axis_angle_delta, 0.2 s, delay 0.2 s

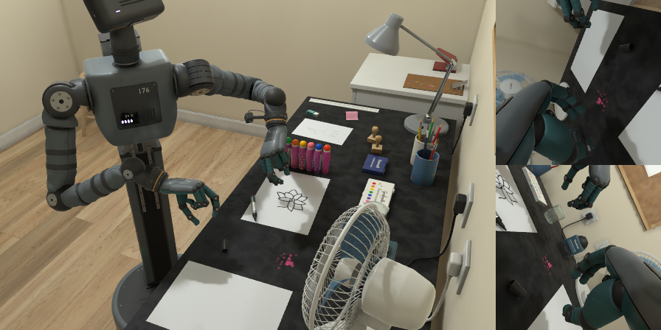R 367 104 133, 52 27 -81, 16 90 40, 39, tips 15 20 124, 24 73 126, 6 74 125, -10 40 66, -22 39 60. L 326 343 170, 39 29 -88, -63 78 -2, 38, tips 15 -20 125, 24 -73 125, 6 -73 125, -10 -40 66, -22 -39 60. Camera 1246 -88 880, -78 28 -55, 35 94 -2

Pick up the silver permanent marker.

right position: -0.2 0.4 -1.3; rotation: 0.25 0.97 -0.01 4.3; gripper: 3.9; thumb: 0.0 0.0 0.0; index: 0.0 0.0 0.0; middle: 0.0 0.0 0.0; ring: 0.0 0.0 0.0; little: 0.0 0.0 0.0
left position: -2.0 -2.1 -2.4; rotation: 0.31 0.39 -0.87 17.1; gripper: 3.8; thumb: 0.0 0.0 -0.1; index: 0.0 0.0 0.0; middle: 0.0 0.0 0.0; ring: 0.0 0.0 0.0; little: 0.0 -0.1 0.0
